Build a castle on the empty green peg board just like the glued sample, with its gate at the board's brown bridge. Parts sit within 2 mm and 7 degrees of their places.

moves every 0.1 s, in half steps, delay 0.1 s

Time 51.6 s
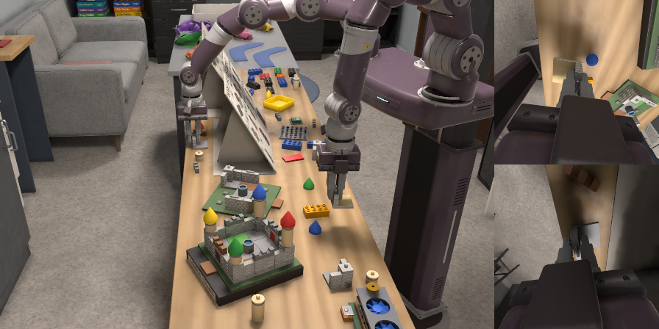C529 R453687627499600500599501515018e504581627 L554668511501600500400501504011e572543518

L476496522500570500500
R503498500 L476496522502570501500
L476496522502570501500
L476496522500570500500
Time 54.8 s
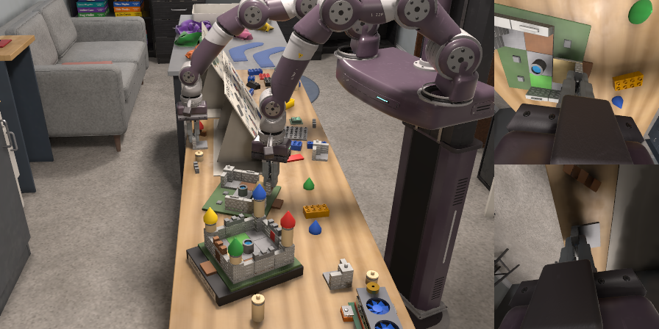C529 R453687627499600500599501515011e504581627 L517679542501600500596499471011e552561542

L496510495501500498500
L490520493503502500500
L492522494
L498520496
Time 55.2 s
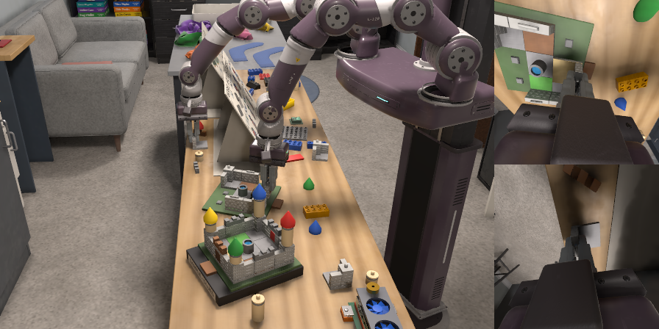C529 R453687627499600500599501515011e504581627 L515682541502600501595499470011e550563541

L500514497
L498508496
L497504498
L501506498
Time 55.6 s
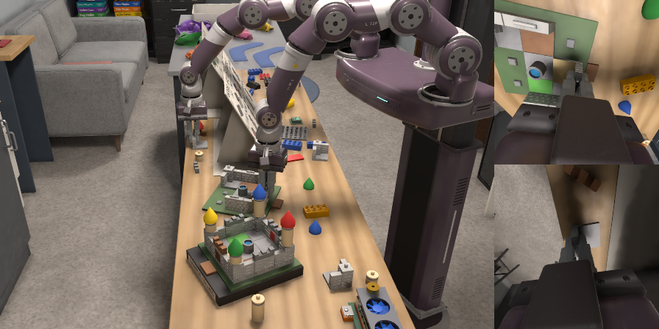C529 R453687627499600500599501515011e504581627 L515685540502600501595499470011e549567540

L503508500
L501506498
L501502498
hold
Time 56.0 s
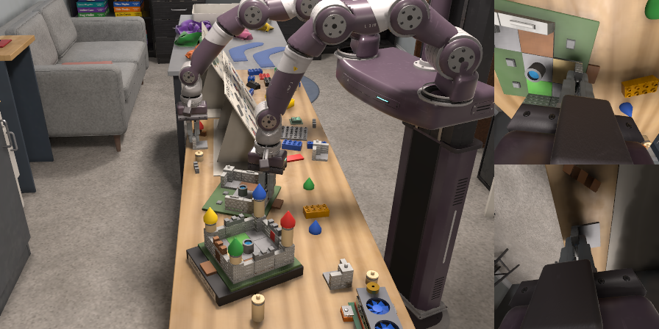C529 R453687627499600500599501515011e504581627 L515687540501600501595499470011e549568540

hold
L501500498500500500512
hold
hold
hold
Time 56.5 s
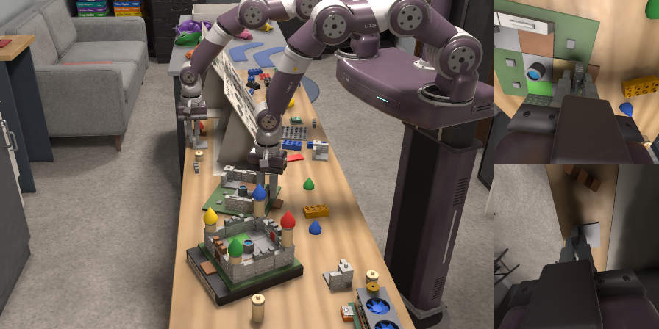C529 R453687627499600500599501515011e504581627 L515687540502600501595499470023e549568540

R503486500 L503488500
R503464500 L504468501
R502438497 L508446493498496499525
R503414492501502498500 L512430481498486499500
